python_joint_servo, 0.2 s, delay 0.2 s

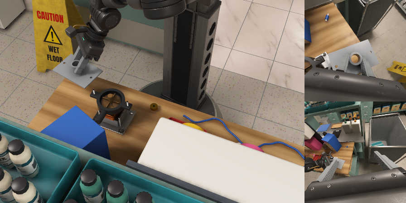R joints 20 106 12 138 -50 6 -51, 442 -373 428, 74 34 -58, 42 -91 -1, 110. L joints 101 -8 -113 106 -56 -29 -15, 486 -103 130, 46 -32 -83, -59 -81 -1, 33. Torso joints 799. Camera 1029 536 972, -51 -33 -79, -54 84 -1
right.servo_j([0.346, 1.847, 0.209, 2.415, -0.874, 0.106, -0.899])
right.gripper.move(0.110)
left.servo_j([1.757, -0.135, -1.976, 1.855, -0.973, -0.513, -0.267])
left.gripper.move(0.033)
torso.move(0.799)

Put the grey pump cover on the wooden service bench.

right.servo_j([0.351, 1.843, 0.206, 2.415, -0.878, 0.106, -0.901])
left.servo_j([1.566, -0.128, -2.117, 1.743, -0.755, -0.633, -0.522])
left.gripper.move(0.023)
